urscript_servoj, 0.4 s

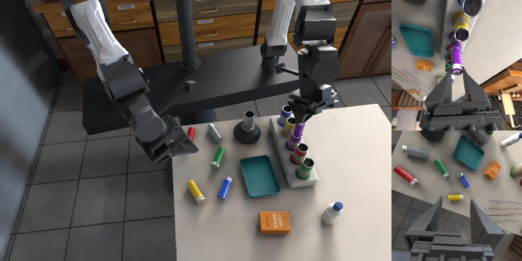R joints 17 17 87 58 72 92, 435 -88 183, 20 39 -90, 92 24 31, 60. L joints 13 6 97 51 100 23, 423 230 164, 45 7 -89, -22 98 -3, 24. Camera 836 -123 768, -59 8 -80, 22 97 -7
servoj([0.2920, 0.2900, 1.5227, 1.0046, 1.2507, 1.6105]) # right
rq_move(51) # right
servoj([0.2203, 0.1133, 1.6960, 0.8923, 1.7405, 0.4100]) # left
rq_move(174) # left

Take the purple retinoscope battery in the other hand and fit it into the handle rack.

servoj([0.2186, 0.1963, 1.6136, 0.9612, 1.7366, 0.4105]) # left
rq_move(191) # left
